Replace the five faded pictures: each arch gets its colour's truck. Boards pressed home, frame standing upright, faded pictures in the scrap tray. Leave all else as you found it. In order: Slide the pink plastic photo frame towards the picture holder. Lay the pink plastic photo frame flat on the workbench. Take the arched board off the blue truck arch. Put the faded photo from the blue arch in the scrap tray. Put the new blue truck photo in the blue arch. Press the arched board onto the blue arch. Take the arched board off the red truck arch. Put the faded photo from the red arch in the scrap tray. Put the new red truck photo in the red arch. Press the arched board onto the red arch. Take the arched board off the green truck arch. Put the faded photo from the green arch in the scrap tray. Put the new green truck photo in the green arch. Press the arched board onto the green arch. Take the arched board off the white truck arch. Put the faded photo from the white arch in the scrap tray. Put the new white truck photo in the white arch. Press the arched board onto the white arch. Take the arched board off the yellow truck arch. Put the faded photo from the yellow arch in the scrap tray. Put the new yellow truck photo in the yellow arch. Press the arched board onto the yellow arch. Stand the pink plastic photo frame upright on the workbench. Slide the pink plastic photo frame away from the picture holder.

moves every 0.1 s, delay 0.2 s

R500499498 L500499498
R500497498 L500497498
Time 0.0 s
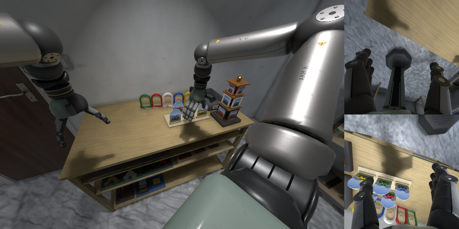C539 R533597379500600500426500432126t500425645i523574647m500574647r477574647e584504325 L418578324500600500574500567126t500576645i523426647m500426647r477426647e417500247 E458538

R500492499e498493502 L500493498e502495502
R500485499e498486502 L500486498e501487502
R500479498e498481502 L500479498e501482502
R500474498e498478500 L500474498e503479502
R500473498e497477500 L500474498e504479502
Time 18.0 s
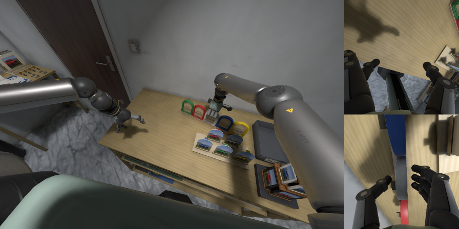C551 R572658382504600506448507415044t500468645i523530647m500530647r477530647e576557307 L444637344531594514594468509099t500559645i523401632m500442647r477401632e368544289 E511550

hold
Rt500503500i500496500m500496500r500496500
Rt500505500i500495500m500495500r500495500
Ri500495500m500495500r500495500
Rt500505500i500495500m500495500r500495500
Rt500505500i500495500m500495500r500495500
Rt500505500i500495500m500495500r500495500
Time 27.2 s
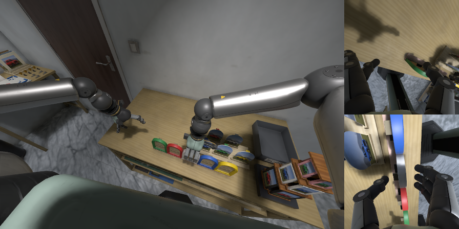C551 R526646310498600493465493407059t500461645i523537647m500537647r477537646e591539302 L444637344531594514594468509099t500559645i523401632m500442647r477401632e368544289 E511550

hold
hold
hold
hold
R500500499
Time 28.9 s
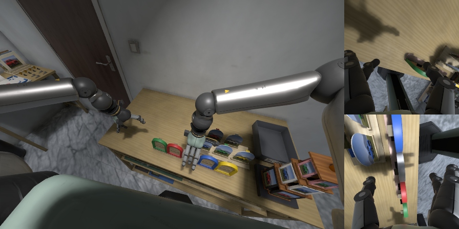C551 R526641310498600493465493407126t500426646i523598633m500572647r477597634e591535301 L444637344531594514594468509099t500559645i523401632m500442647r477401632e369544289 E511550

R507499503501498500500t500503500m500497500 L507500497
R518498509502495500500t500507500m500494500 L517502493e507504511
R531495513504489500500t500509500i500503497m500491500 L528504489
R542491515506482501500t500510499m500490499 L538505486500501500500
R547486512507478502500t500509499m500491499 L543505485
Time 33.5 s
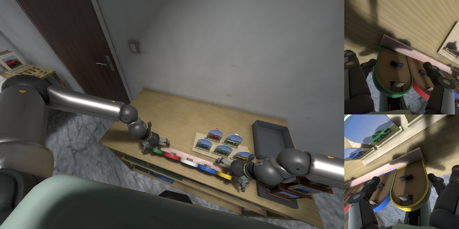C550 R570659288484595526571529436108t500440645i523602629m500566645r477602629e643557240 L479659321528595511596472504106t500560645i523401632m500436645r477401632e393555316 E511550

R490520488497496501500m500474503 L500520484497504500500m500524502
R494519498498497502500m500473503 L503520495497503500500m500525503
R497516505499497502500m500471503 L506518501498502500500m500527503
R498513508499498502500m500470502 L508514503498502499500m500528502
R498511508499499501500m500469502 L508512504m500529502
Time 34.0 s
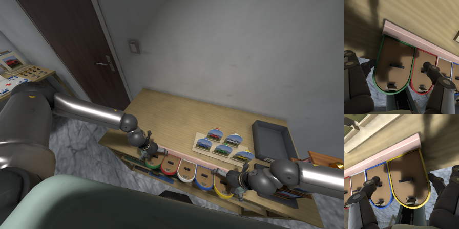C550 R566669280483597519576526440108t500440645i523602629m500565645r477602629e642562243 L476669312526597504597475497107t500560645i523401632m500436645r477401632e394561317 E511550

R497509509499499501500m500468502 L507510504499501499500m500530502
R496508509m500467501 L507509505499501499500m500531502
R497507509500499502500m500466501 L508508504498501498500m500532502
R497504507500499502500m500466501 L508505502498501498500m500533502
R495500505m500466501 L507501500m500535502
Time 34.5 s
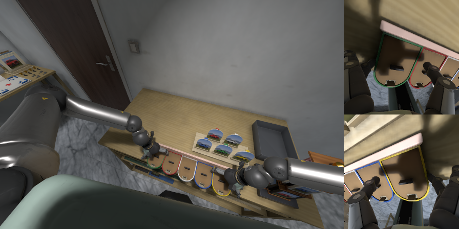C550 R568676283482597516578524442106t500440645i523602629m500564646r477602629e640565247 L477676316524597502597476494106t500560645i523401632m500436645r477401632e398564318 E511550

Rm500465501 Lm500536502
Rm500464501 Lm500536502
Li500496496m500537502r500496496
R496499503m500482503 L506500498i500497497m500518503r500497497
R500499501t500504500m500493502 L501500500t500496500m500507502
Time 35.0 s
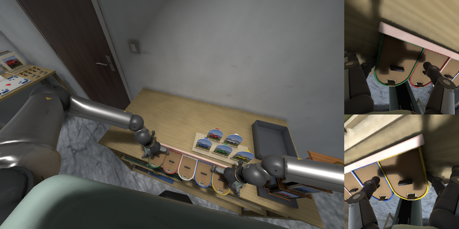C550 R568677284482597515579523443105t500440645i523602629m500562645r477602629e640565249 L478677317523597500597477493105t500560645i523401632m500437645r477401632e400565320 E511550

R506499499t500507500m500496501e504502483 L495500502t500493500m500504501
R514500495t500510500m500497501e507500474 L487500504t500490500m500503501
R520498493e508496470 L480499506
R520490492t500506500 L478491507t500494500
R516481493500501501500t500504500 L483481505500499499500t500496500
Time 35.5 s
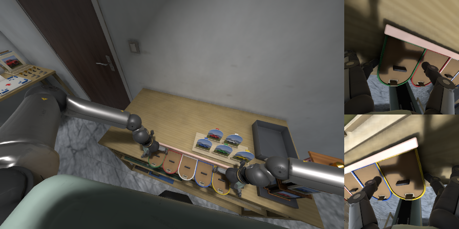C550 R571677283481597515578525442094t500445645i523602629m500557647r477602629e642565243 L475677318525597500597475494095t500555645i523401633m500442646r477401633e396564318 E511550

R508473496496504502500t500505500 L496472499499496499500t500496500
R499471500492509504500t500506500 L510470493496491500500t500495500
R492479504487514503500t500506500 L524478488493484500500t500494500
R486489506483517502500t500505500 L534489484491478500500t500495500e525502518
R482495507483519500500t500504500 L537497482489476500500t500496500e530505520
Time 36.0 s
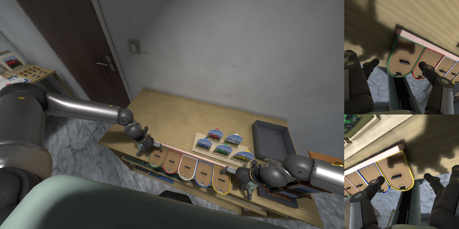C550 R578667281478597512573524436088t500453645i523602629m500559647r477602629e645560233 L471667319526597499597474501089t500548645i523401633m500441647r477401633e390558314 E511550

R480498506484521497500t500503500 L537499482489476499500t500497500
R478499505486523495500t500503500e483501548 L536500480490476499500t500497500
R478500505490523494500t500503500 L535501480490476499500t500497500
R477501506492525495500t500503500 L537501480490475499500t500497500
R478503505494526498500t500503500 L536502481490476499500t500497500
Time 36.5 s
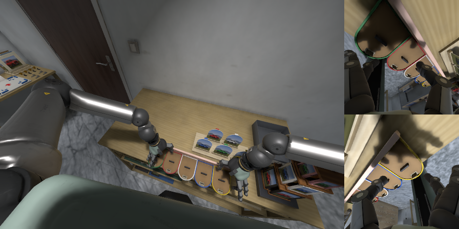C551 R568664284479597491544501410083t500458645i523602629m500559647r477602629e638560255 L490664309528596493586478546084t500543645i523401633m500441647r477401633e404562322 E511550

R478503505497526500500t500503500 L538502480489476499500
R479503505500526501500t500506500 L537502481489476499500t500497500
R479502504502526502500t500509500 L537501481490476499500t500494500e529516504
R479501503503525503500t500511500 L535500481491477499500t500491500e529514503
R478500504504520503500t500511500 L533500483493484499500t500489500
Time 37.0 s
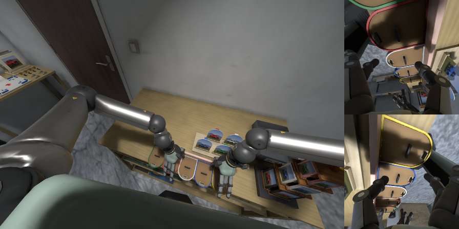C551 R556666287478597492497491400079t500462645i523602629m500559647r477602629e632565265 L511666299534593488556490582081t500539645i523401633m500441647r477401633e420572326 E511550

R480500504504513502500t500503500m500493501 L528499485496492500500t500489500
R488500503502506501500t500513496i500496503m500472500r500498502 L515499491499497500500t500497499m500509501
R495500501t500502500i500501500m500498500r500501500 L504499497t500487496i500499499m500529500r500499499
Rt500503500m500501499 Lt500498500i500496496m500502500r500496496
Rm500506499 Lt500497501i500496496m500498499r500496496
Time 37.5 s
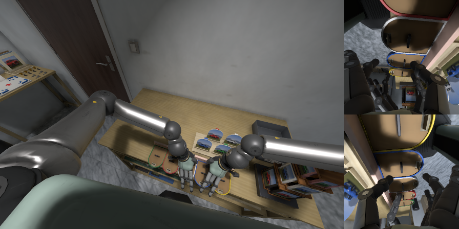C550 R546666290473596504467495406061t500473645i523602630m500551648r477602629e631569266 L526666292537592487534500594068t500528645i523401633m500442647r477401633e434577327 E511550

Rm500496499 Lm500493499
Rm500491500 Lt500500501m500503499
Rm500489500 L499500500m500509499
R499499500m500488500 L498500500m500511500
Rm500488500 Lm500512500
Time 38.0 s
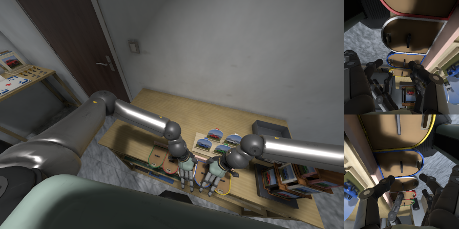C550 R546666290473596504467495406053t500476645i523603629m500546647r477603629e631569266 L527666292538592487534499594056t500524645i523402633m500451647r477402633e434577327 E511550

Rm500488500 Lm500512500
Rm500488500 Lm500512500
Rt500502500m500493499 Lm500512500
Rt500516495i500496504m500478493r500497503 Lt500496499m500505499
Rt500527488i500494505m500463482r500494505 Lt500483494i500498498m500523492r500498498
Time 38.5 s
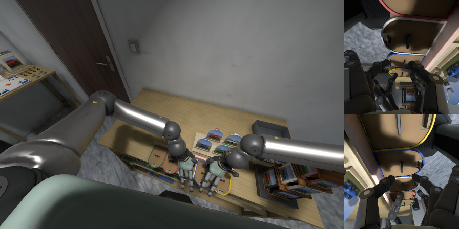C550 R546666290473596504467495406036t500476645i523603629m500529647r477603629e631569266 L526666292538592487534499594040t500524645i523402633m500467646r477402633e433577327 E511550

R498502499500500499500t500500501i500500499m500500501r500499500 L499502499t500501500i500497498m500500501r500497498
R497511498t500495504i500502498m500509506r500502498 L500511500500500501500t500504501i500495496m500500502r500495496
R496519497500500499500t500492505m500511508e494509506 L501518501t500508502i500496496m500495503r500496496
R497520497500501499500t500499501i500501499m500499501r500501499 L502519501500500501500i500497497m500499501r500497497
R498517498t500499501i500501500m500501501r500501500 L502517501i500498498r500498498
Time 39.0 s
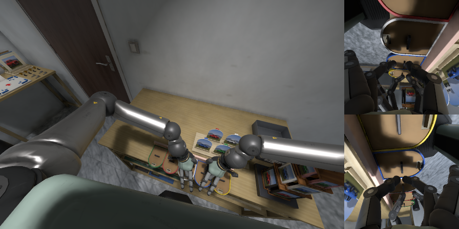C550 R546668290474596504467495406010t500486643i523600631m500514644r477600631e630571267 L526668292537592487534500594024t500520644i523401632m500478646r477401632e434579327 E511550

R498513498500500499500m500499500 L501515500501500501500
R499509499t500506498i500498502m500491497r500498502 L500512500
Rt500513495i500494505m500480492r500494505 L500509500i500496496r500496496
Rt500498501i500499501m500501501r500500501 L499508500
Ri500502498r500502498 Lt500502501i500497498m500500501r500497498
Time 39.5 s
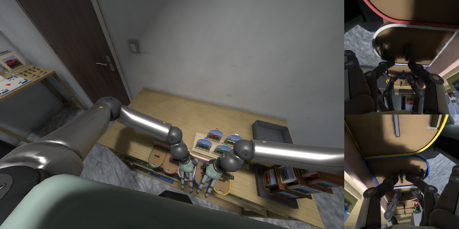C550 R545676290476597505466496406013t500484644i523603629m500515646r477602629e627575269 L528677293535593487534500594029t500523644i523400632m500477646r477400632e436583326 E511550

R500501499t500493503m500509503 Lt500498500i500498498m500505499r500498498
Rt500493503m500504501 Lt500494499i500501501m500512497r500501501
Rt500492504 Lt500489497i500506505m500519494r500506505
Rt500494502m500498500 Lt500489497m500518494
R500501500t500495502m500495500 Lt500505502i500497497m500492503r500497497
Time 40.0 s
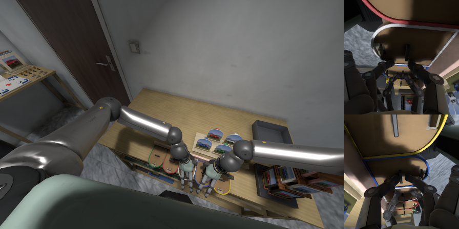C550 R545677290476597505466496406010t500487643i523602629m500515646r477602629e628575270 L528677294536593488534499594027t500522644i523399630m500478645r477399630e437584326 E511550

R500500500t500496502 L496506495t500508503i500495495
Rm500495500 Lt500509504r500494495
Rm500495500 Lt500509504
Rm500495500 Lm500492503
Rm500495500 Lt500508504m500491503
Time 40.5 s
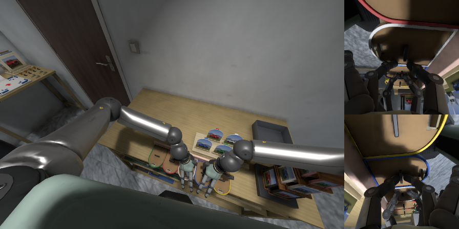C550 R545677290476597504466496406006t500487643i523603629m500511647r477603629e628575269 L528677294536592489534498594019t500521643i523399630m500484645r477398630e436584326 E511550

R500500500t500499501m500498499 L500500500500500500500t500509504
Rt500501500i500496503m500496498r500497503 Lm500490503
Ri500495504r500495504 Lt500508502m500492502
Rt500502500i500495504m500494498r500494505
Rt500501500i500496503r500494505 Lt500505501
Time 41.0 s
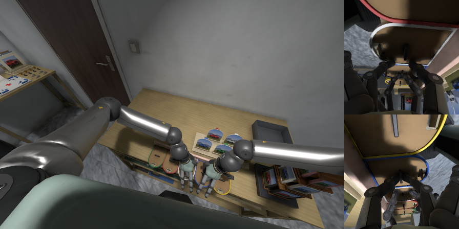C550 R545676290476597504466496406004t500487644i523602629m500508647r477602629e628575269 L528677294537592489534497594030t500525646i523398629m500478647r477397629e436584326 E511550

Rt500506498i500497503m500486494r500495504 Lt500504500m500495501
Rt500518491i500496503m500469481r500494504 Lt500503500
Rt500528483i500495504m500457466r500494504 Lt500502500
R500499500t500529482i500493505m500457464r500493504 Lt500501500m500496501
Ri500493504m500457464r500493504
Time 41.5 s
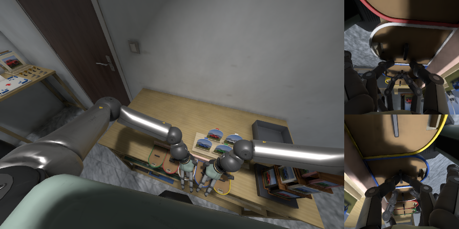C550 R545677290476597504466496406001t500489643i523596634m500507646r477594636e628575269 L528677294537592489534498594034t500528646i523398629m500476647r477397629e436584326 E511550

Ri500493504r500493504 Lt500500499
Rt500527483i500493504r500494504 Lt500499500m500497501
R500497499i500494504r500494503 Lt500499499
R500496499i500494503r500494503 Lt500498500
R499494500i500493503r500495502 Lt500497499m500498501
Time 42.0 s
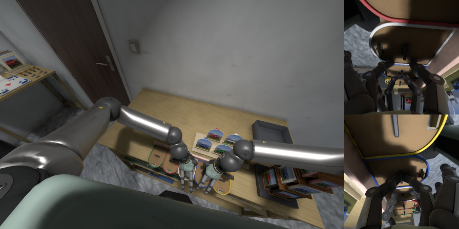C550 R545677289476597504466495406000t500490643i523586640m500506646r477584642e628575269 L528677294537592489534498594034t500527646i523398629m500476647r477397629e436584325 E511550

R499494499t500523487i500494503m500461471r500496502
R499493499t500518491i500493503m500468479r500494503
R500492499t500512495m500476486r500494502 Lt500499500m500498501
R500491499t500511495i500497501m500477487r500498501 Lm500499501
R499490499i500501500r500501500
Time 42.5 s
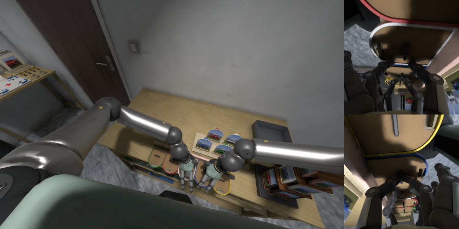C550 R545674289476597504466496406000t500490643i523577645m500506646r477577645e628573269 L528677294536592489534498594031t500525645i523398629m500476647r477397629e436584325 E511550

R499493500
R499497500i500502499r500502499
Lm500499501
hold
hold
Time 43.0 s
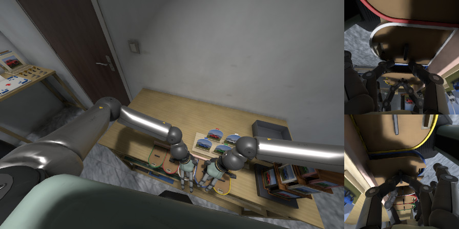C550 R545670289476597504466496406000t500489643i523576646m500506646r477576646e629572269 L528677294536592488534498594030t500524645i523398629m500477647r477397629e436584326 E511550

hold
Lm500500501
R498499500
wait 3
R500485503 L498490499
R500469507 L499480499
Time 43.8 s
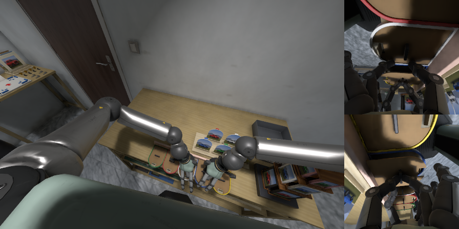C550 R545670290476597504466496406000t500489643i523576645m500506646r477577645e628572269 L528677293536592488534498594030t500524645i523398629m500477647r477397629e436584326 E511550

R503456514 L504482494500500501500m500500499
R508449521e506467501 L508491487499501502500m500501499
R519449525501500500500t500514493i500501500m500476486r500501500e510464492 L513495481498501503500
R528454527t500518491m500471482 L516496477497501504500
R537462527t500521489m500467478 L517495475497502505500
